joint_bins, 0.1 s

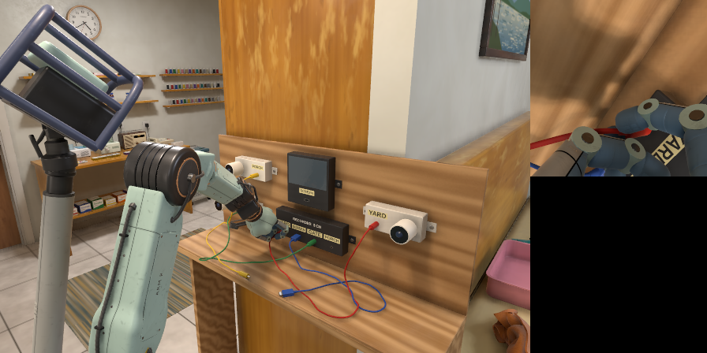R joints -23 3 105 -44 26 54, 566 161 909, 65 2 -76, 76 2 65, 14, tips 0 28 101, 9 1 130, -8 1 130. Torso joints 53. Base. Camera -190 -503 1393, 71 66 -27, 68 -74 -3

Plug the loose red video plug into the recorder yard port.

129 129 126 131 128 125 0 128 128 128 128 128 128 128 128 128 128 128 128 128
